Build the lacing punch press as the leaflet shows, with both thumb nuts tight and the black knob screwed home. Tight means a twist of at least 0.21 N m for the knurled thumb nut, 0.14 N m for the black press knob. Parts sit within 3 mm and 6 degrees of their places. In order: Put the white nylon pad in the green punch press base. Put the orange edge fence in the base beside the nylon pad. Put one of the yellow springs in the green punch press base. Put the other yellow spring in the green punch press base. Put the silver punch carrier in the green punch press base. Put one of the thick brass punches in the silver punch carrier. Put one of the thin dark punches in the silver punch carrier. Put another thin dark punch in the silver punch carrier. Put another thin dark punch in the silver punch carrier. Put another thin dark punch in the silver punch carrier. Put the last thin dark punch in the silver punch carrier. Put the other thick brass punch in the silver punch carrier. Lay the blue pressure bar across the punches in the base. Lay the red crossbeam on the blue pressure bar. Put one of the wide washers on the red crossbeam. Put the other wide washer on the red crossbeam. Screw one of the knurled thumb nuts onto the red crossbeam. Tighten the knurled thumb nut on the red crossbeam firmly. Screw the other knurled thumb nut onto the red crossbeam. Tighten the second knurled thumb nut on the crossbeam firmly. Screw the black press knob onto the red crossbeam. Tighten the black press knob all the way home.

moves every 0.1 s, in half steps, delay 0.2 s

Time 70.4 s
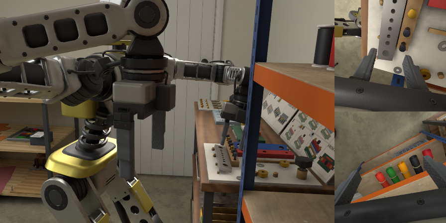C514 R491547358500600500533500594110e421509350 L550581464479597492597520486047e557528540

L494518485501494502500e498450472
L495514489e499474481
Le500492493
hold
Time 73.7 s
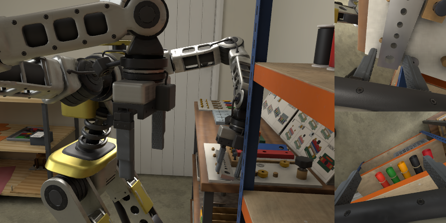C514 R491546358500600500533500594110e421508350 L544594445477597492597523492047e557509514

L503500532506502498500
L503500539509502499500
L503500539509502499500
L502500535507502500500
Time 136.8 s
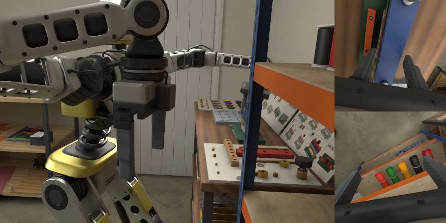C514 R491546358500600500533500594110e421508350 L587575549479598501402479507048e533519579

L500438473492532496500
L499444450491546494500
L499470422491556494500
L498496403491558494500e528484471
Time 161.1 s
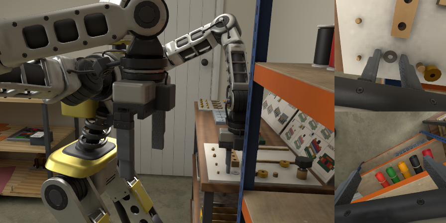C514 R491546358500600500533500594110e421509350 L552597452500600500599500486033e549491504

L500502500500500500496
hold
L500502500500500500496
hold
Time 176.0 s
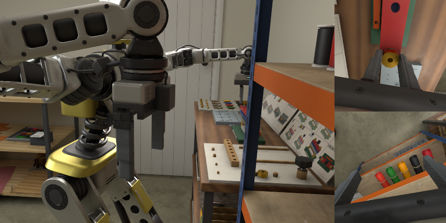C514 R491547358500600500533500594110e421508350 L588567564500600499405500531028e520520588

L501504502500620500500
Re501500502 L501504502502616499500e500494500
L501504502502596499500
L501504502500570500500
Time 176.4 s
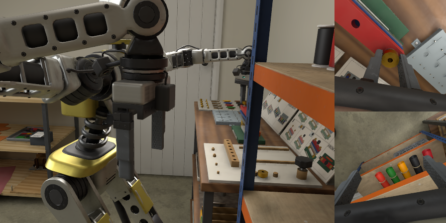C514 R491547358500600500533500594110e421508350 L588567564500600499464501593028e520520588

L501504502501540502500
hold
hold
hold
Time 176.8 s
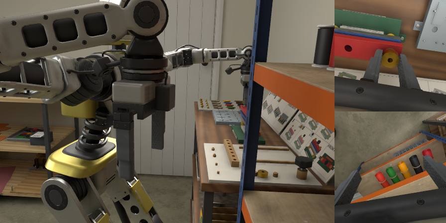C514 R491546358500600500533500594110e421508350 L588567564500600500517500598028e520519588

L501504502500500500512
hold
hold
L501504502500498500500
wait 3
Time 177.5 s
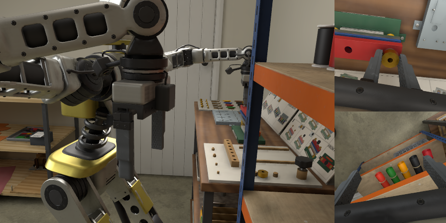C514 R491546358500600500533500594110e421508350 L588567564500600500519500598033e520519588

hold
L500498500500486500500
L500500500500464500500
L500500500500434500500
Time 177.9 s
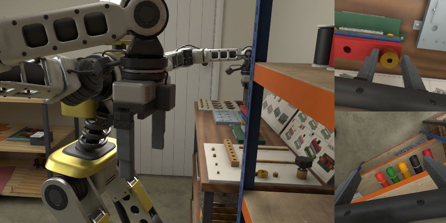C514 R491546358500600500533500594110e421508350 L588568564500600500517500599040e520519588

L500500500500404500500
L500498500500386500500
L500500500500382500500
L500500500500380500500
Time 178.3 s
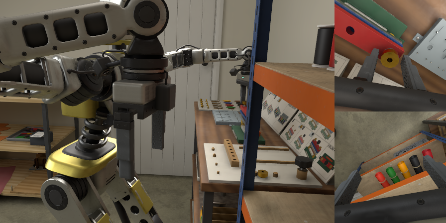C514 R491546358500600500533500594110e421508350 L588568564500600500462500593040e520520588

L500500500500380500500
L500500500500380500500
L500500500500380500500e497496500
L500500500500380500500
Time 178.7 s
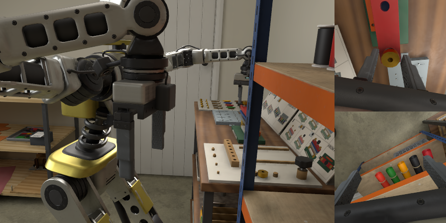C514 R491546358500600500533500594110e421508350 L588568564500600500404500529040e520520588

L500498497500382500500
L500500500500382500500
L500500500500380500500
L498500501500380500500
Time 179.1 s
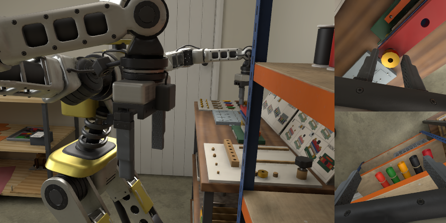C514 R491546358500600500533500594110e421508350 L588568564500600500411500454040e520520588

L500500500500380500500
Re501500502 L500500500500380500500e498494501
L500500500500380500500
L502498499499380498500
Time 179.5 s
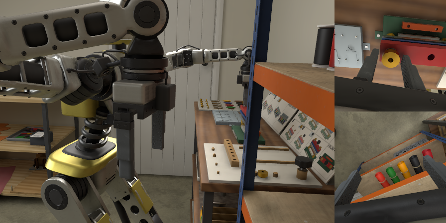C514 R491546358500600500533500594110e421508350 L588568564500600500491500400040e520520588

L500502500500380500500
L500500500500380500500
L500498500500382500500
L498500501500382500500
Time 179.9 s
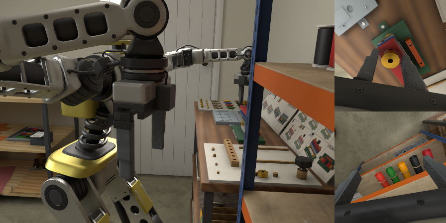C514 R491546358500600500533500594110e421508350 L588568564500600500571500430040e520520588

L500500500498380501500
L500500500498380501500e500494497
L500500500500380500500
L500500500500394500500
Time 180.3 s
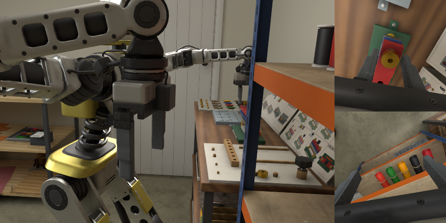C514 R491546358500600500533500594110e421508350 L588567564500600499599500511040e520520588

L500502500500418500500
L500500500501448502460
L500498500500476500500
hold
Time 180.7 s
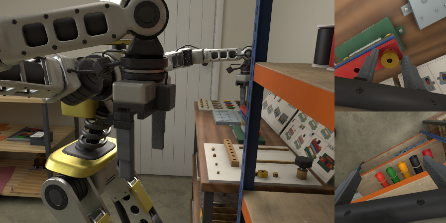C514 R491546358500600500533500594110e421508350 L588568564500600500569500572040e520520588

hold
L501498502500514500500
L501498502500538500500
L500500500500566500500
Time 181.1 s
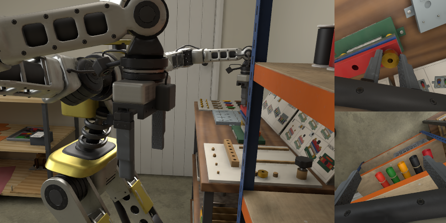C514 R491546358500600500533500594110e421508350 L588568564500600500566500575028e520520588

L500500500500596500500
L500500500500614500500
L500500500500620500500
L500500500502620499500e500494497
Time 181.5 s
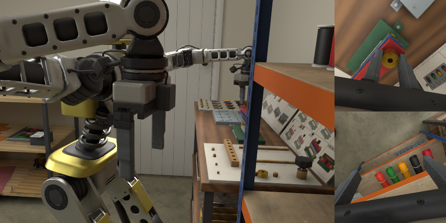C514 R491546358500600500533500594110e421508350 L588568564500600500596500529027e520520588

L500500500502620499500
L500500500500620500500
L500500500500620500500
L500500500502620499500
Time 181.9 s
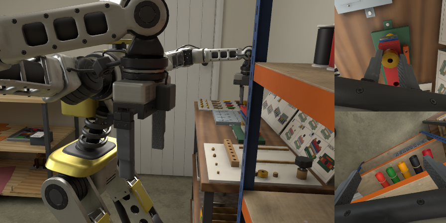C514 R491546358500600500533500594110e421507350 L588568564500600500583500444027e520519588

L500500500500620500500
L498500501500620500500
L498500501500618500500
L498500501500618500500
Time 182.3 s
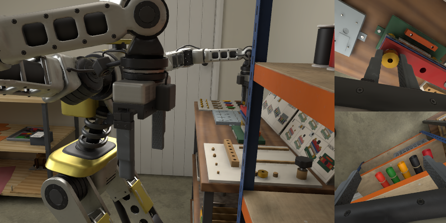C514 R491547358500600500533500594110e421507350 L588568564500600500509500400027e520520588

Re501500502 L498500501500620500500e498494501
L500500503500620500500
L500500503500620500500
L500500503500620500500
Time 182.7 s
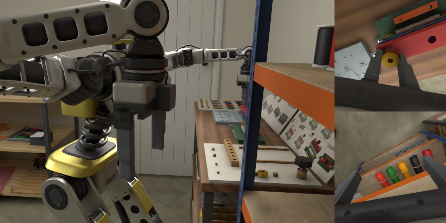C514 R491547358500600500533500594110e421507350 L588568564500600500429500430027e520520588

L500500503500620500500
L500500503500618500500
L500500503500618500500
L500500503500620500500
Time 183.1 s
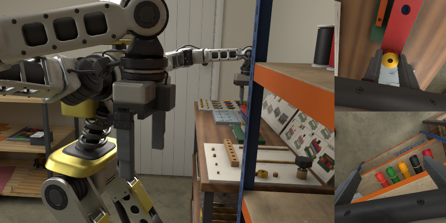C514 R491547358500600500533500594110e421508351 L588568564500600500401500511027e520520588

L501500502500620500500
L501500502500620500500e499496498
L501500502500620500500
L501500502500606500500
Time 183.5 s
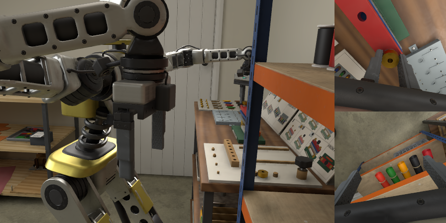C514 R491546358500600500533500594110e421507351 L588568564500600500445500584027e520520588

L501500502500582500500
L501500502500552500500
L501500502500524500500
hold
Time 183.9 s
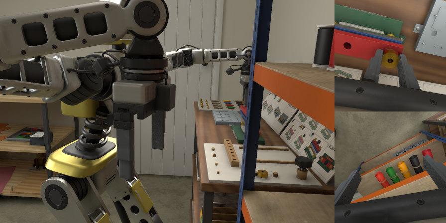C514 R491547358500600500533500594110e421507351 L587568564500600500512500599027e520520588

hold
L501500502500498500513
hold
hold
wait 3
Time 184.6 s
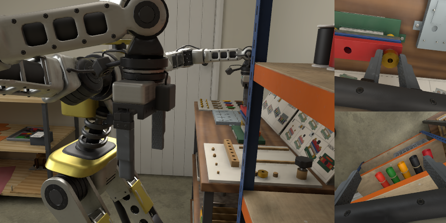C514 R491547358500600500533500594110e421507351 L587568564500600500518500598027e520520588

hold
hold
L499498498500496500500
L500498500500476500500
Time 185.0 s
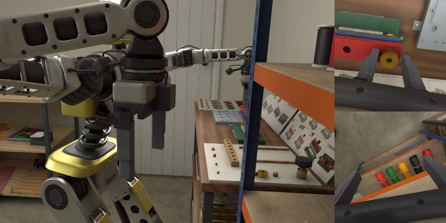C514 R491546358500600500533500594110e421507351 L588568564500600500518500598040e520520588

L500500500500450500500
L500502500500418500500
L500500500500394500500
L500500500500382500500
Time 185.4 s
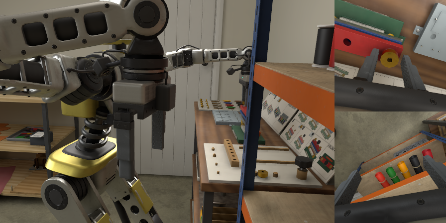C514 R491546358500600500533500594110e421507351 L588568564500600500492500600040e520520588

L500500500500380500500
L500500500500380500500
L500500500499380498500
L500500500500380500500
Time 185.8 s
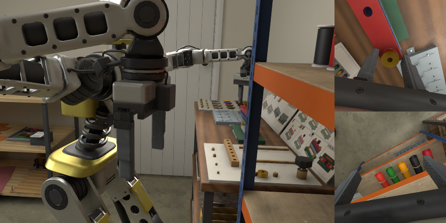C514 R491546358500600500533500594110e421507351 L588568564500600500426500567040e520520588

L500500500500380500500
L502500499500382500500
L500500500500382500500e499494498
L500500500500380500500
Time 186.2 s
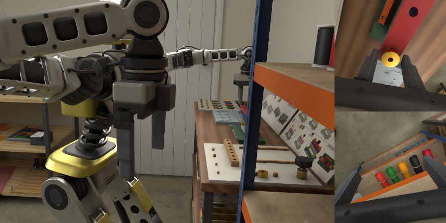C514 R491546358500600500533500594110e421507351 L588568564500600500403500474040e520521588

L500500500499380498500
L500502500500380500500
L500500500500380500500
L500500500500380500500
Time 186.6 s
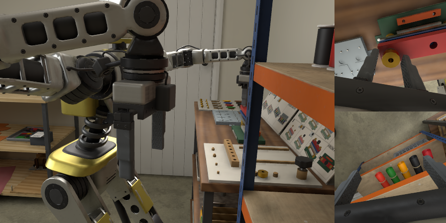C514 R491547358500600500533500594110e420507351 L588568564500600500459500409040e520520588

L500500500500380500500
L500500500500382500500
L500500500500382500500
L500500500500380500500
